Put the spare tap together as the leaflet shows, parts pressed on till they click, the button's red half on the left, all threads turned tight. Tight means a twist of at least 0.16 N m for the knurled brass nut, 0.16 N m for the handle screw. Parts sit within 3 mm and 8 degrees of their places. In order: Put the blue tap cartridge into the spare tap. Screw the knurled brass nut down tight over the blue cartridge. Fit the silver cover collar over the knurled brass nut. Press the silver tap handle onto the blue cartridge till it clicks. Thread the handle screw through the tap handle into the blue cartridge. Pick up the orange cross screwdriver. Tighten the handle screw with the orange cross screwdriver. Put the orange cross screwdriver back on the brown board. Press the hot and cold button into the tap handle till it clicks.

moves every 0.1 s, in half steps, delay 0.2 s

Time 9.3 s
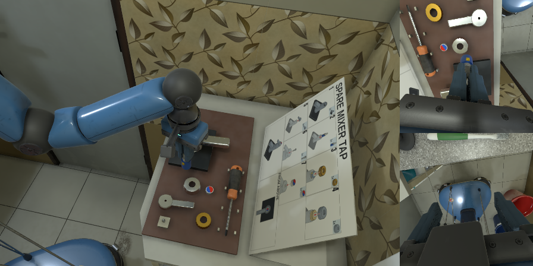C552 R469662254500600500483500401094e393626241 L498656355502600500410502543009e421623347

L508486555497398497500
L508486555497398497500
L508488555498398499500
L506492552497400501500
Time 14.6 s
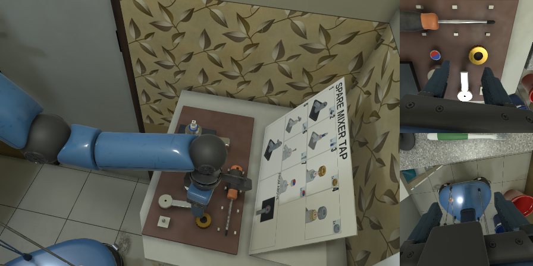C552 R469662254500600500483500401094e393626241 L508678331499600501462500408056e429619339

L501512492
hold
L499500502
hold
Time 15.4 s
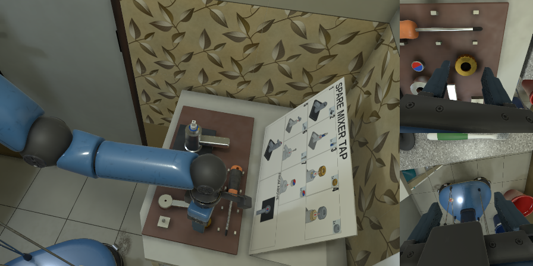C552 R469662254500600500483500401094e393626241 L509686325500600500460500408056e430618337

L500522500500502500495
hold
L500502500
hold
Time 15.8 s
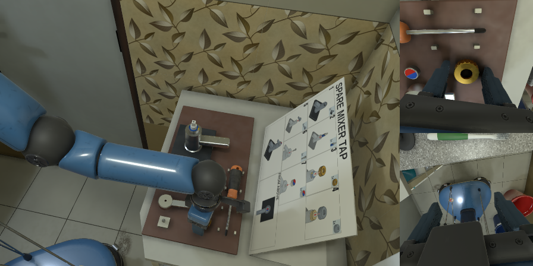C552 R469662254500600500483500401094e393626241 L509692325500600500459500409056e432618337

hold
hold
L500500500500500500495
hold
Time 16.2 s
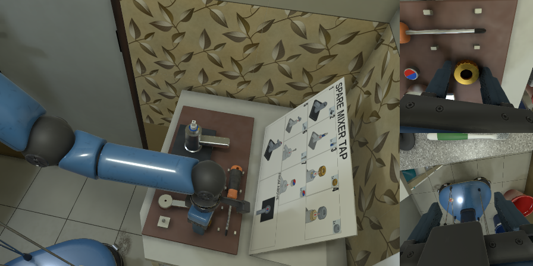C552 R469662254500600500483500401094e393626241 L509692325500600500459500409051e432618337

L500498500500500500495
hold
L498498499500500500495
L498500499
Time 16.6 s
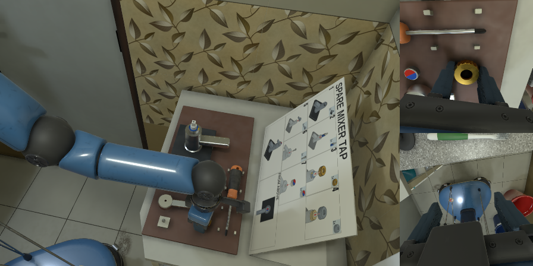C552 R469662254500600500483500401094e393626241 L509692325500600500459500409041e432618337

L500500500
hold
L500500500500500500495
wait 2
L498476506500498500500
L497450516500494500500
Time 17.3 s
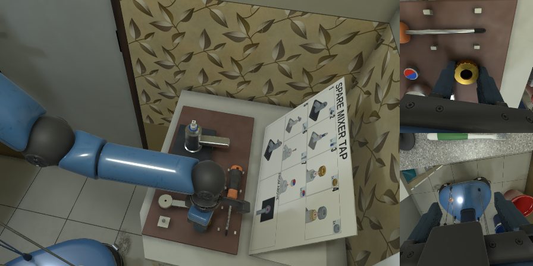C552 R469662254500600500483500401094e393626241 L509692325500600500459500409039e432618337

L495430541500488500500
L492422565500482500500
L491422581500478500500
L488428591499474502500
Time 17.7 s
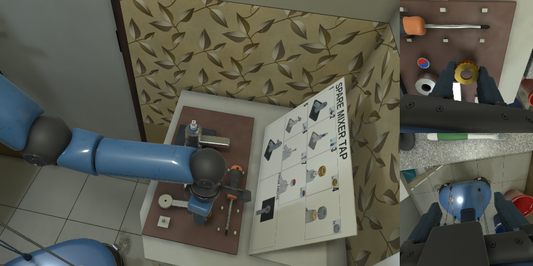C552 R469662254500600500483500401094e393626241 L509682329500600500464500407039e429619338

L487434599499472502500
L488440603502470501500
L487446605502470501500
L489452608501470503500
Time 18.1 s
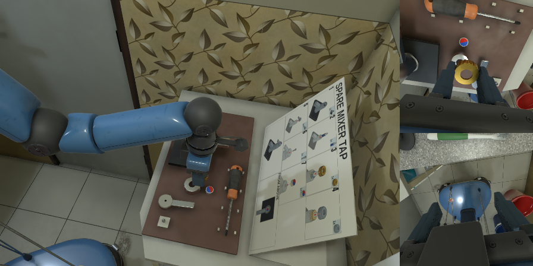C552 R469662254500600500483500401094e393626241 L506666349500600499482499402039e427620345

L487462605499470502500
L487476599500472500500
L491496573502478501500
L494512544502486501500
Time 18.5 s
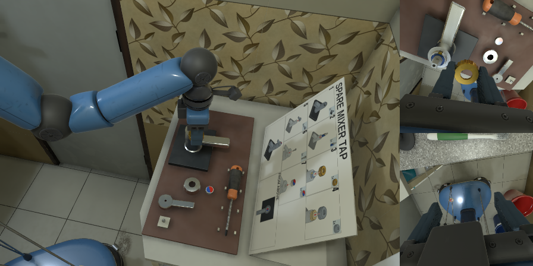C552 R469662254500600500483500401094e393626241 L504656372500600499505499400039e429619353

L498512520
hold
hold
hold
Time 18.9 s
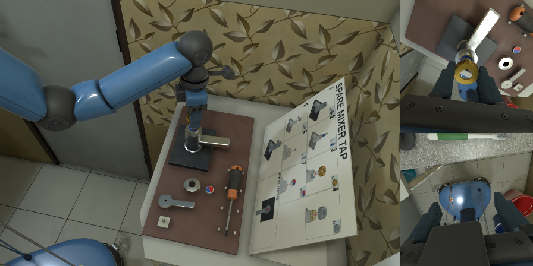C552 R469662255500600500483500401094e393626241 L502657383499600500517500401039e429618358

L500516500
L500532500
L500536500
L501534498
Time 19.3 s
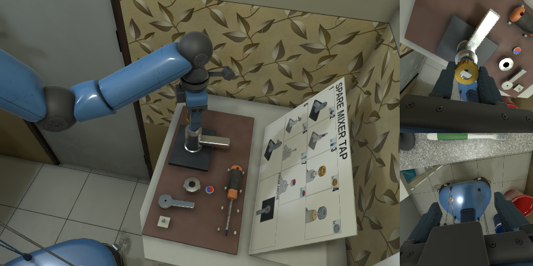C552 R469662254500600500483500401094e393626241 L502658383500600500517500401039e429618357

L499528497
L498518499501504498500
L500512500501532498500
L500512500500564500500
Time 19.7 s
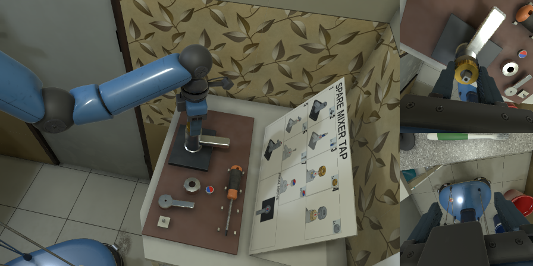C552 R469662254500600500483500401094e393626241 L502665383500600500517500401039e428619357

L500510500497592501500
L500506500497610503500
L501502498499618502500
L501502498500618500500
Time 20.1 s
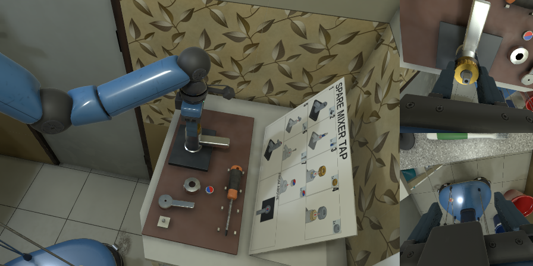C552 R468662255500600500483500401094e393626241 L502667383500600500474500403039e427619357

L501502498500620500500
L501502498500620500500
L501502498500618500500
L501502498500620500500
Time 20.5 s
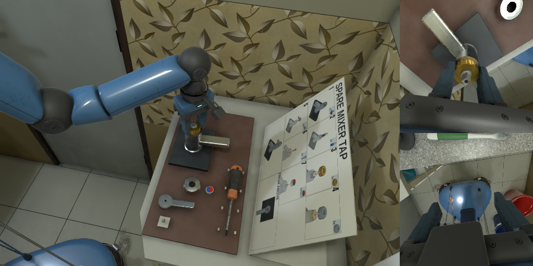C552 R468662254500600500483500401094e393626241 L502667383500600500409500459039e427619357

L501502498499620502500
L501502498499618502500
L501502498500618500500
L499500497500620500500
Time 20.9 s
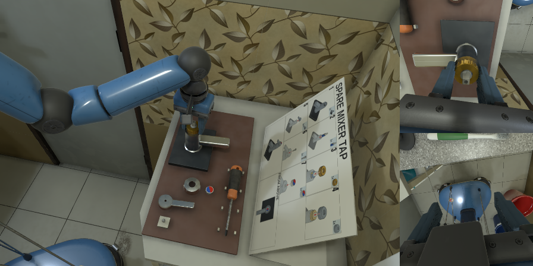C552 R469662254500600500483500401094e393626241 L502667383500600500407500535039e427619357

L499500497500620500500
L499500497500618500500
L501500498500620500500
L500500500502620501500
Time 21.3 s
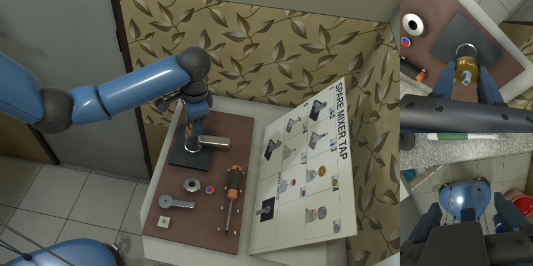C552 R469662255500600500483500401094e393626241 L502667383500600500480500598039e427619357

L500500500502618501500
L500500500500616500500
L501500498500618500500
L500500500500618500500
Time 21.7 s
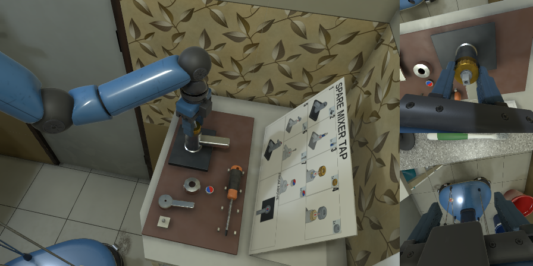C552 R469662254500600500483500401094e393626241 L502667383500600500555500583039e428619357

L500500500500618500500
L500500500500618500500
L501500498500618500500
L500500500500614500500
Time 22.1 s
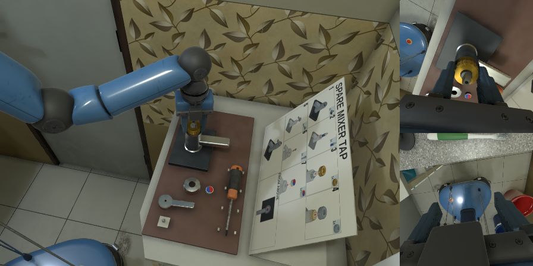C552 R469662254500600500483500401094e393626241 L502667383500600500600500498039e428619357

L500500500500600500500
L500500500500580500500
L501500498500546500500
hold
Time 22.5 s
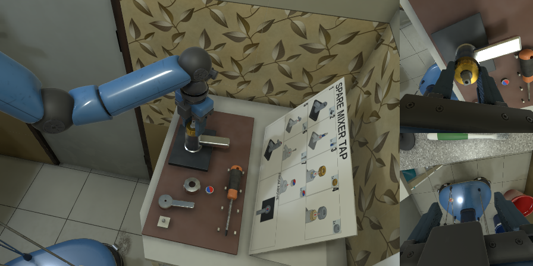C552 R469662254500600500483500401094e393626241 L502667383500600500572500430039e428619357

hold
L500500500500500500510
L500500500500500500508
hold
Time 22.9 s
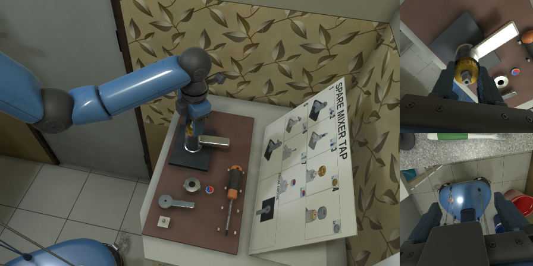C552 R469662255500600500483500401094e393626241 L502667383500600500549500413039e428619357

hold
L500498500500494500500
L500498500500468500500
L500500500500436500500
